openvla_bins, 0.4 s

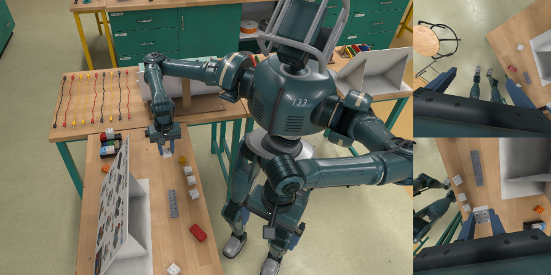R -149 50 1176, -1 72 70, -97 16 -18, 31. L 146 222 744, -1 72 69, -84 -39 39, 110. Base. Camera 1044, 1 -72 -69

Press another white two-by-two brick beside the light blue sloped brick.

70 85 150 127 129 129 1 128 128 128 128 128 128 255 128 128 128
